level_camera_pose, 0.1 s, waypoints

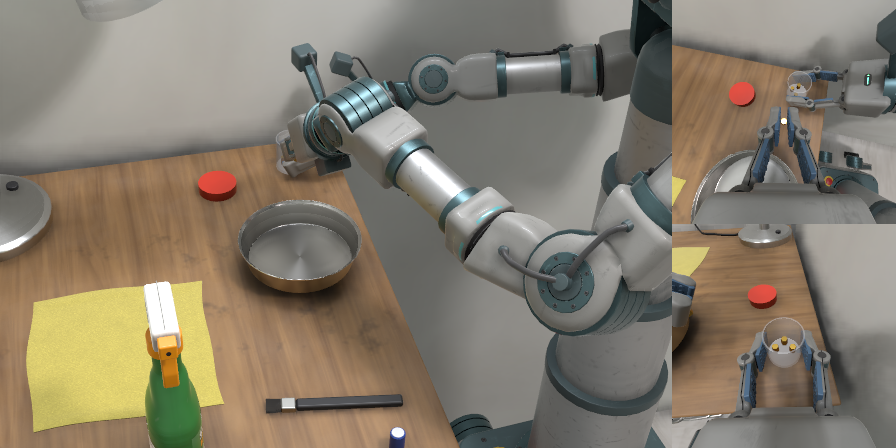R -43 850 1174, -88 44 -18, -20 -1 98, 42. L -34 781 1090, -32 68 66, 91 1 42, 8. Camera 870, 1 64 77, 100 -2 0
R489713544412544482480499598042 L492695523468568566591501542008

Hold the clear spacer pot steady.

R489713544413545483480499598039 L492696529472567568593501537008
